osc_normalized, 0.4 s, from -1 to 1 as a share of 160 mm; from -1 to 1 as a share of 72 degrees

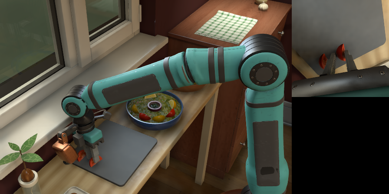R 554 346 28, -17 0 -98, -98 -1 17, 25. Camera -127 819 885, 54 -59 -60, -73 -68 0

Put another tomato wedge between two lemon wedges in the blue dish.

[0.002, 0.001, -0.002, 0.000, 0.000, 0.000, 0.62]
